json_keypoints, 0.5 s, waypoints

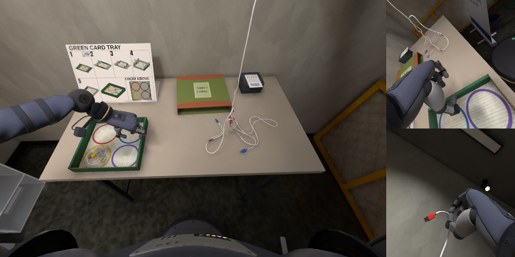R 547 -107 1901, 98 21 -4, 3 1 100, 0, tips 17 40 107, 19 53 108, 7 45 65, -10 42 57, -21 41 52. L 468 241 919, 0 0 -100, -3 100 0, 30, tips 16 -16 107, 16 -78 108, 6 -43 74, -10 -40 66, -21 -39 59. Base. Head 0 54. Camera 123 0 1464, 58 0 -81, 0 -100 0
{"right": {"points": [429.9, -131.8, 1904.8, 546.9, -107.1, 1890.6, 547.6, -106.9, 1910.5], "thumb": [17.4, 40.3, 107.2], "index": [18.9, 52.9, 108.3], "middle": [6.6, 44.6, 64.5], "ring": [-9.7, 42.0, 57.3], "little": [-21.5, 41.2, 51.9]}, "left": {"points": [467.8, 241.6, 1038.8, 466.9, 266.3, 918.8, 468.3, 216.4, 918.9], "thumb": [15.8, -15.7, 106.9], "index": [15.9, -78.1, 108.0], "middle": [5.9, -43.4, 74.5], "ring": [-9.8, -40.3, 65.8], "little": [-21.5, -39.0, 59.2]}, "base": [0.0, 0.0, 0.000], "head": [0.000, 0.948]}

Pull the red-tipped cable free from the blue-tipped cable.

{"right": {"points": [430.3, -131.2, 1905.7, 547.3, -106.5, 1891.4, 548.0, -106.3, 1911.4], "thumb": [17.8, 45.5, 104.5], "index": [19.5, 48.1, 105.6], "middle": [6.6, 44.1, 64.9], "ring": [-10.5, 41.7, 57.7], "little": [-20.8, 41.0, 52.0]}, "left": {"points": [467.8, 241.7, 1039.8, 467.0, 266.4, 919.7, 468.4, 216.5, 919.8], "thumb": [15.9, -15.5, 106.7], "index": [15.9, -77.9, 108.0], "middle": [5.9, -43.4, 74.6], "ring": [-9.9, -40.8, 65.4], "little": [-21.2, -39.0, 59.0]}}
